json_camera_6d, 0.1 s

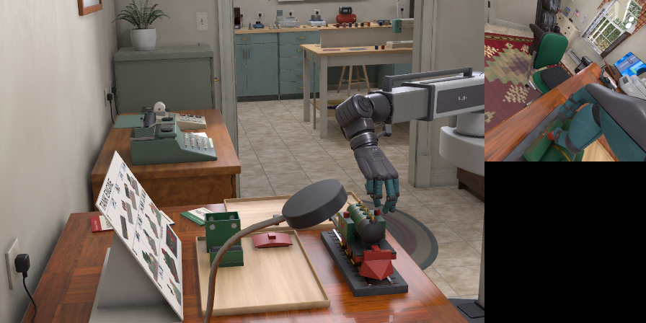R 326 99 1496, 3 96 26, 36 23 -90, 29, tips 15 26 121, 24 70 123, 6 70 123, -9 32 78, -18 32 70. Base. Camera 659, -3 -96 -26
{"arm": {"position": [0.326, 0.099, 1.496], "rotation": [0.932, -0.126, 0.339, 0.360, 0.235, -0.903], "gripper": 0.029, "thumb": [0.015, 0.026, 0.121], "index": [0.024, 0.070, 0.123], "middle": [0.006, 0.070, 0.123], "ring": [-0.009, 0.032, 0.078], "little": [-0.018, 0.032, 0.070]}, "base": [0.000, 0.000, 0.000]}

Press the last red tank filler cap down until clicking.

{"arm": {"position": [0.326, 0.100, 1.495], "rotation": [0.932, -0.125, 0.339, 0.360, 0.233, -0.903], "gripper": 0.030, "thumb": [0.015, 0.026, 0.121], "index": [0.024, 0.070, 0.123], "middle": [0.006, 0.070, 0.122], "ring": [-0.009, 0.032, 0.077], "little": [-0.018, 0.032, 0.071]}, "base": [0.000, 0.000, 0.000]}
